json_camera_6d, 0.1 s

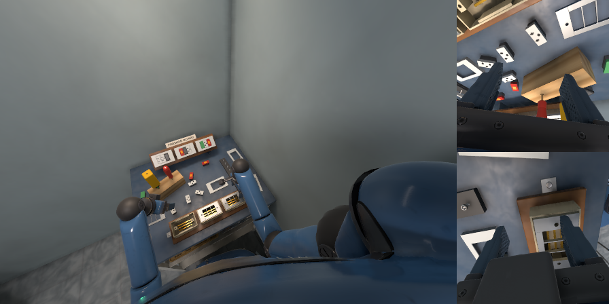R 51 206 834, 0 63 77, 46 69 -56, 72. L -300 243 704, 6 27 96, -99 -13 10, 78. Base. Camera 851, 0 -63 -78
{"right": {"position": [0.051, 0.206, 0.834], "rotation": [0.888, -0.353, 0.294, 0.459, 0.688, -0.562], "gripper": 0.072}, "left": {"position": [-0.300, 0.243, 0.704], "rotation": [-0.147, 0.954, -0.261, -0.987, -0.126, 0.095], "gripper": 0.078}, "base": [0.000, 0.000, 0.000]}

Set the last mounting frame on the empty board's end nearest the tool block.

{"right": {"position": [0.037, 0.167, 0.866], "rotation": [0.884, -0.359, 0.299, 0.467, 0.685, -0.559], "gripper": 0.032}, "left": {"position": [-0.324, 0.261, 0.720], "rotation": [-0.370, 0.870, -0.326, -0.923, -0.303, 0.239], "gripper": 0.078}, "base": [0.000, 0.000, 0.000]}
